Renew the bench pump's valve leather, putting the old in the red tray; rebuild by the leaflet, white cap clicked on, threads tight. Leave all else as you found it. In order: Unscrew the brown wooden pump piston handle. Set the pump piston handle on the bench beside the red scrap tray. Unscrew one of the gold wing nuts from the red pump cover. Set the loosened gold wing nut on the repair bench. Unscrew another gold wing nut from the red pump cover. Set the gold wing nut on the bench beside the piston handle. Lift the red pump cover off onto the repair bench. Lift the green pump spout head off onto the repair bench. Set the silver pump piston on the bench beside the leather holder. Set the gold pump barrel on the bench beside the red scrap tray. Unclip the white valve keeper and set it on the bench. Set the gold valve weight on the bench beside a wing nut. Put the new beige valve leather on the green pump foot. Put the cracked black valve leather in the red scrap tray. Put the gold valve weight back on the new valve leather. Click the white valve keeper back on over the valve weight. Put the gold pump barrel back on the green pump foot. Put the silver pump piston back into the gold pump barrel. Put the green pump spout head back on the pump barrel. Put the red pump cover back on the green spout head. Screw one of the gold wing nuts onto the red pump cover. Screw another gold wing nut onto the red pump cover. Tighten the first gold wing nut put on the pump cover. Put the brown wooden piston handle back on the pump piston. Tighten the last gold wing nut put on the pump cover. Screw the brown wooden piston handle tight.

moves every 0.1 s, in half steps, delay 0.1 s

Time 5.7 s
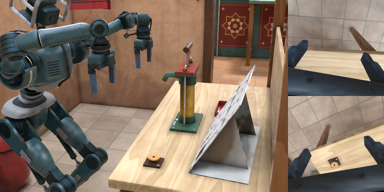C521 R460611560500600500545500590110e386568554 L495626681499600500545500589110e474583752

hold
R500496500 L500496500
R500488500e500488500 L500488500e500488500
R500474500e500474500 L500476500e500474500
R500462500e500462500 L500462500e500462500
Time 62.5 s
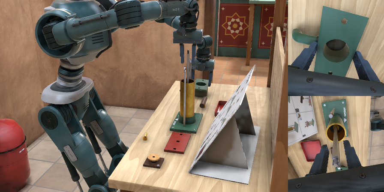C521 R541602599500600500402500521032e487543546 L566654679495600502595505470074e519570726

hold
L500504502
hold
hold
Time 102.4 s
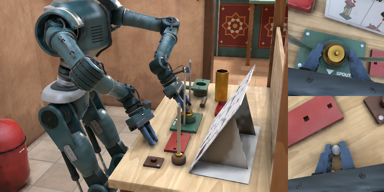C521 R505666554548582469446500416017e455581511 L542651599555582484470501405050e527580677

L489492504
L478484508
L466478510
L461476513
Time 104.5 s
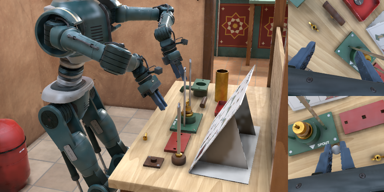C521 R517643587554582480465500406017e476575526 L541630638534593490529479406082e524570716

R560466572500492498500 L618478557489424535500
R570472552500496500500 L618480553492424533500
R576486520 L617484550496430530500
R574500498 L615488548501436525500e519488451
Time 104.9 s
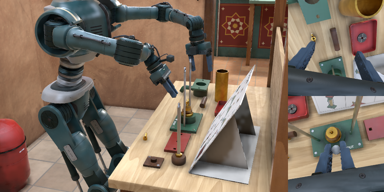C521 R530636601555582483470500405017e485572538 L565625650514599496577487437082e523569719

R560518485 L606496544503448519500
R543528486 L585504534504462513500
R522530492 L558514525503476507500
R507524497 L530518514504488503500
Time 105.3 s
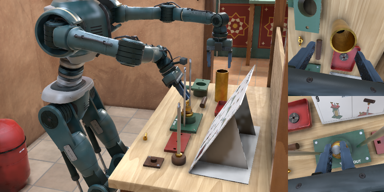C521 R542640599554582483470500405017e487573540 L585625658501600499594499467082e527568708

R500514500 L513514507502496500500
hold
hold
hold
hold
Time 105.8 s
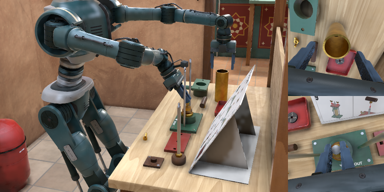C521 R542642599555582483470500404017e487575541 L588627659500600500595500470082e528569704

L500504500
R498504498 L500510500
L500512500
R498506500 L502512500
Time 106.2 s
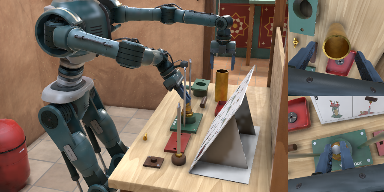C521 R542643598555582483470500404017e486575541 L588628659500600500595500470082e528570704

R500504500 L502512500
R500504500 L500512500
R500504500 L500512498
R500504500 L500512498
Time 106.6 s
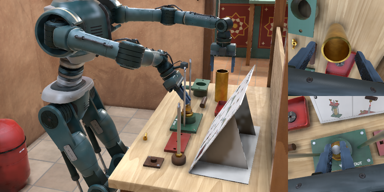C521 R542644598555582483470500404017e486575541 L588631659500600500595500470082e528570704

R500504500 L500512500
R500504500 L500512500
R500506500 L500512500
R500506500500500500500 L500512500
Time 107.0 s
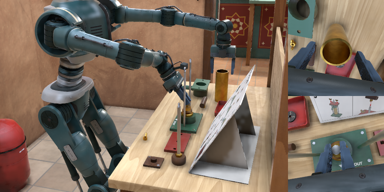C521 R542644598555582483471500404017e486576541 L588633659500600500595500470082e528572703

R500508500 L500512500
L500512500
R500502500
hold
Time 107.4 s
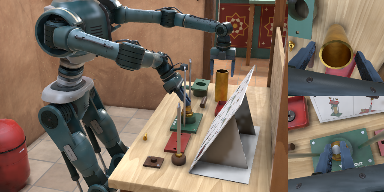C521 R542645598555582483470500404017e486576541 L588636659500600500595500470082e528573703

hold
R500508500
R498514500
R498516500
R498522500
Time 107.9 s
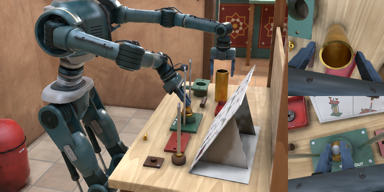C521 R542646598556581483470500404017e486577541 L588635659500600500595500470082e528573703

R498524500
hold
R498524498
hold
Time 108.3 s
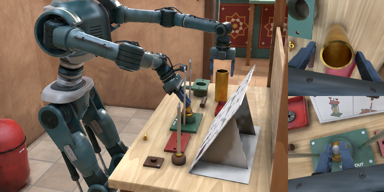C521 R542646599556581483470500405017e486577541 L588635659500600500595500470082e528573703

R498518500
R498512500
R498508500
R498502500
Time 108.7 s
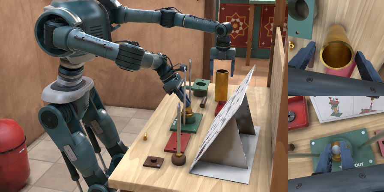C521 R542646599556581483470500405017e486577541 L588636659500600500595500470082e528573703

hold
hold
R498502500500500502519 L500500500500498500466
R498500500
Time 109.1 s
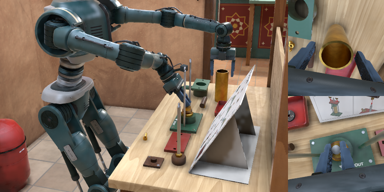C521 R542646599556581483470500404017e486577541 L588636659500600500595500470082e528573703

L500500500500500500500
hold
hold
hold
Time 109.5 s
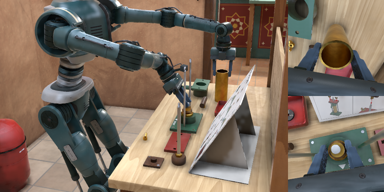C521 R542646598555582483470500404036e486577541 L588635659500600500596500470060e528573703

hold
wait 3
R487494504500500498496 L498484500
R470488509 L497468493
R446478514500500500500e499486494 L488444465
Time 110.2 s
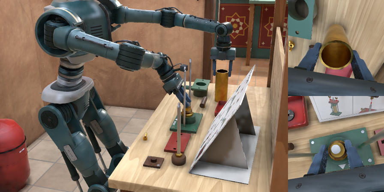C521 R540646599555582483471500404032e486577541 L588635659499600500596501471060e528572703

R430470513 L473432430
R435460488 L458426398e510468457
R450452454502502500500 L453432383e509468443
R467444418511514504500 L448440374e507470430
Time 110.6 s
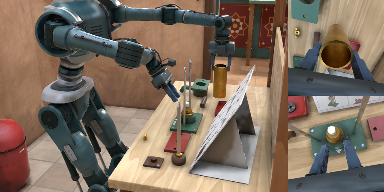C521 R529640600555582483471500404032e485574538 L583624647500600500596500471060e529568699

R477440394523530508500 L444448374
R488440380534550513500 L444448374
R492446378542564516500 L440450377e493472407
R498448380543574520500 L433452380e486472414
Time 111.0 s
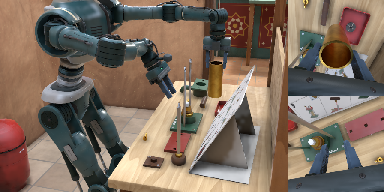C521 R524628580548587485452512413032e470567519 L572614621500600501596501470060e530563682

R500450380543580522500 L423454390e482474421
R500452382538586523500e438482470 L414464419e489484449
R499452384532586524500 L411476455e496488487
R501452384525584527500 L412496492
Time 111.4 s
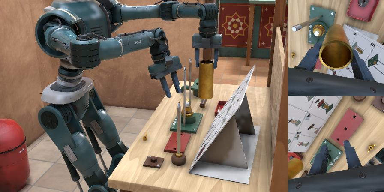C521 R524618555526596492411521459032e454563508 L557606598500600501596500470060e527559667

R502458382521578526500 L420514515
R503466389514564521500 L448526519
R501478409509546516500 L478526510
R500494435504530511500 L495518503
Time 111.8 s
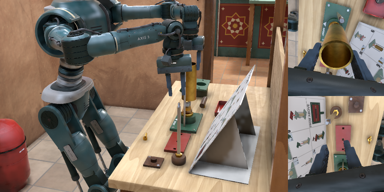C521 R524609531506600499401506514032e450560507 L541608599500600500596500470060e528560672

R501506462501516506500
R499510486499506504500
hold
R500500502498500500500
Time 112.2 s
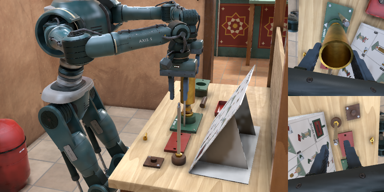C521 R525609521500600501404500529032e451561507 L540611599500600501596500470060e528562672

hold
hold
R500518500 L500496502500498500500
R500538502e502506500 L497502504
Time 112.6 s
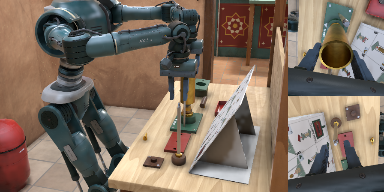C521 R525609522500600500404500529032e451561507 L540611599500600501596500470060e528562672

R500556500 L497522504
R500556500 L498540502e502514502
R500550500 L500548500
R500538500 L500544500
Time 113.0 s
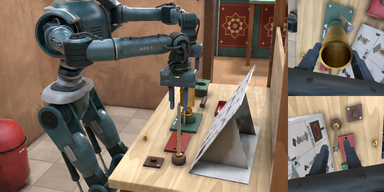C521 R525620522500600500404500529032e451564507 L540617599500600500596500471060e529565673

R500524500 L500532500
R498514502 L498522502
R500506502 L498510500
L500506500
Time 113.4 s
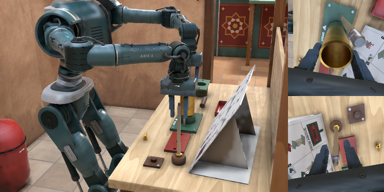C521 R525625522500600500404500529032e451565507 L540624599500600500596501471060e528568673

L500498500
hold
hold
hold
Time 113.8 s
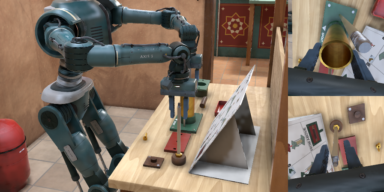C521 R525625522500600500404500529032e451566507 L540626599500600501596500471060e528569673

R498500500500500500468 L500502500500500500522
L500504500
hold
hold
hold
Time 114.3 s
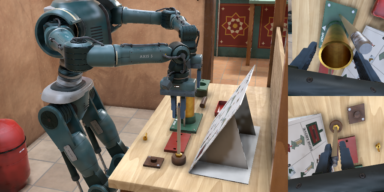C521 R525625522500600500404500529012e451566507 L540626599500600500596500471081e528569673

hold
R502482500 L498486500500500500512
R503464507 L500468502
R515434529 L502444509
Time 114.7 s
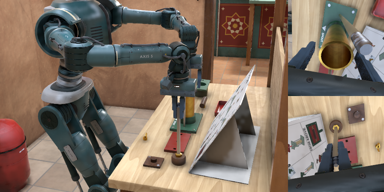C521 R525625522500600500404500529010e451565507 L540625599500600501596500471082e528569673

R528416558 L505434519
R541406583 L515446548
R545408594e564456540 L526472580502500502500e509484573
R550406603e572452552 L537500607e508494597
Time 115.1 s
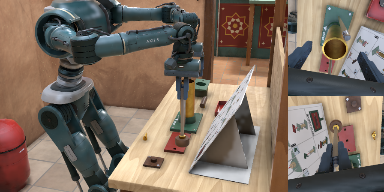C521 R530609532500600500404500529010e458560510 L541614604500600500596500471094e529564677

R552410603e570454560 L539524617
R549414605e572458571 L538542621502502502500
R547416605e567454578 L539546617
R545416608e561452587 L539550617501500504500
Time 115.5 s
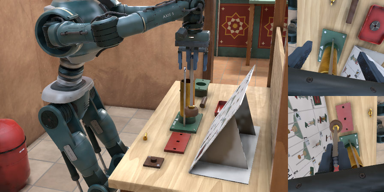C521 R540591553499600500404500529010e473551523 L549617627499600501596501471094e529565699

R540418611e557452596 L537554615
R531424616e545454598 L537558615502500502500
R517432615e535456594 L536558613
R490452608e514456566 L536562613502500502500
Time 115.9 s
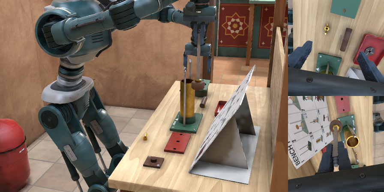C521 R549573580500600500404500529010e486539548 L558630654496600501595504470094e522570720

R466478593e502468533 L535562608
R459510568e497490504 L530558591
R462532548 L523552572
R477540524 L516542546502502500500
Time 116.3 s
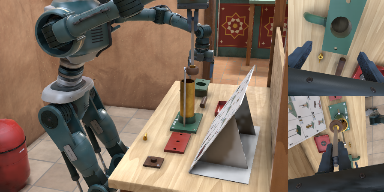C521 R542570597501600499404501529010e486536551 L564642675495600501595505471094e517574729

R491534506 L508530524
R498520500 L503516507500500500500
hold
hold
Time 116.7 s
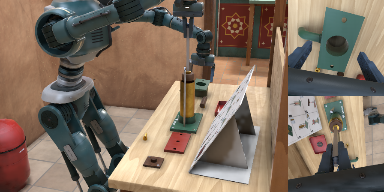C521 R540576599500600500404500529010e487538549 L566648679495600502595506470094e516576729

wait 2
R502502500
R502506502498502502500
R502510502
R500508500
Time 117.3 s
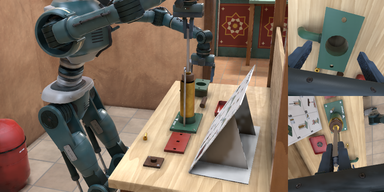C521 R541577600500600499404500530010e487538550 L566648679495600502595505470094e516576729

R500508498
R498508498
R500510500
R500508500
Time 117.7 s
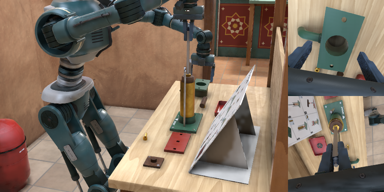C521 R541579600500600499405500530010e487539550 L566648679495600502595505470094e516576729

R500504500
hold
hold
R500520502 L500512500
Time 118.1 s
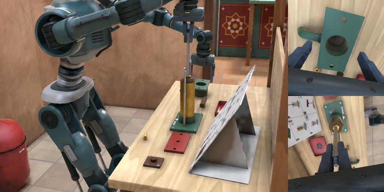C521 R541581599500600499405500530010e488540549 L566648679495600502595505470094e516576729

R500542500 L500524500
R500562500e502526488 L500528500
R500564500e502528488 L500522500
R498558500e502526490 L500516500
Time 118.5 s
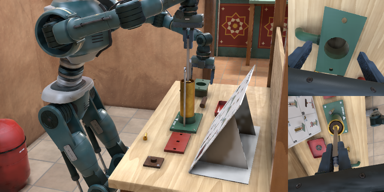C521 R541588600500600499405500530010e488544548 L566651679495600502595505470094e517577728

R500548500e503522494 L500512500
R500536500e503518496
R500524500e502512498
R500514500e500508498
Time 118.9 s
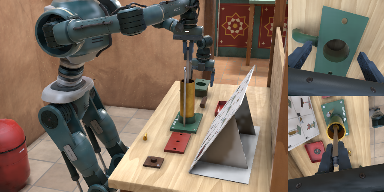C521 R541600600500600499405500530010e489549546 L566654679495600502595505470094e517578728

R500508500e500502500
hold
hold
hold
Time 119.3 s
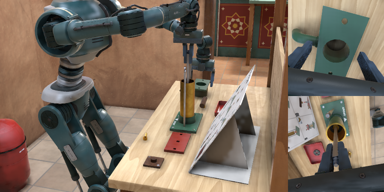C521 R541602600500600499405500530010e489550546 L566654679495600502595505470094e517578728

R498500500500500500522 L500500500500500500469
hold
hold
R500502500
hold
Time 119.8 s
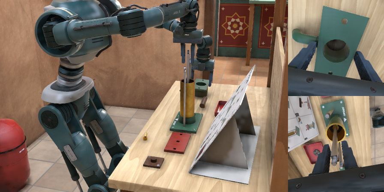C521 R541601600500600499405500530032e489550546 L566654679495600502595505470074e517578728

hold
hold
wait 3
R500484500500500500540 L498484500
R500466500500500500540 L498462498
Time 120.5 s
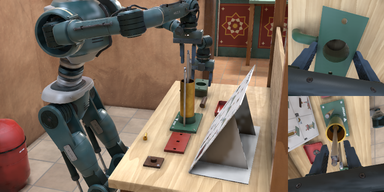C521 R541602600499600499405500530032e489550546 L566654679495600502595505470074e517578728

R500442502500500500540 L500420492
R496430499500500500540 L498384479
R495438493500500500540 L491358464498500498500
R493464482500500500535 L485356450e512448490
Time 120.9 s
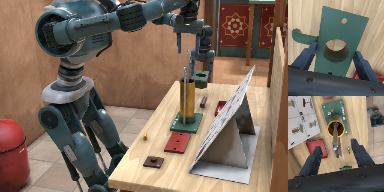C521 R541589599499600499405500530069e488544547 L565635676495600502595505470074e517572730

R487504461 L480364433e519448475
R481538439 L474374420e526454460
R476568420 L470384409498500498500e528460448
R472582413 L469392405e528456440
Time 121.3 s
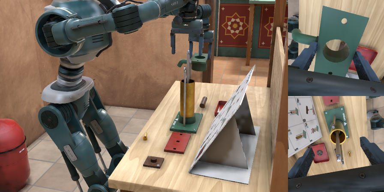C521 R538592590499600499405500530094e485545541 L561613663496600501595504470074e520564725

R470592411e453542424 L468398400498500498500e525454431
R472596411e452542432 L465402396e526456417
R475602418500498498500e454546442 L463408391498500498500e520452414
R476608424e456552451 L462412389e514442405
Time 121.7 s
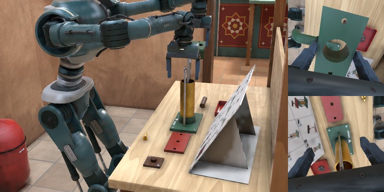C521 R533612572499600499405500530095e476554526 L554593642498600501595502470074e526556711

R480612435e464552463 L462414389e504434401
R482616444e472552474 L460418389500502498500e495434397
R486622457e480552486 L462426389e480428399
R488620465e487552493 L463434391498500498500e474438399
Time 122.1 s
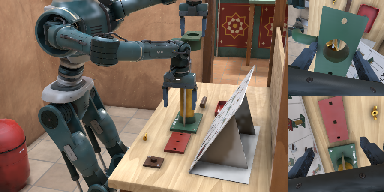C521 R529636559500600499404500529095e469565518 L547577619499600501595501470074e527543691

R492610478e495550503 L467450404e475460408
R496590487e501542506 L471476425e481484427
R499564496e502530509 L484514456e493506460
R498538500 L495546483e506520491
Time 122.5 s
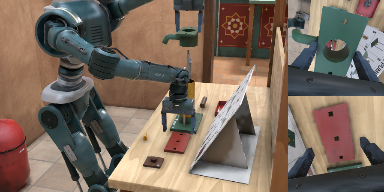C521 R527658555500600499404500529095e467575518 L540570600500600500595500470074e523535672

R500516500 L500570500e515534509
L500578502e516542511
L498578502e515540509
L498574502e511534508
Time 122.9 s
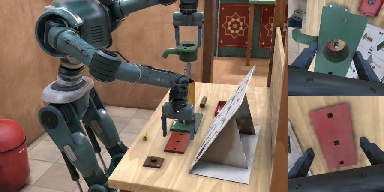C521 R527661555500600499404500529095e468578519 L540586599501600499596499470074e525542672

L500556502e507526505
L500532500e504518501
L498510500e502508502
hold
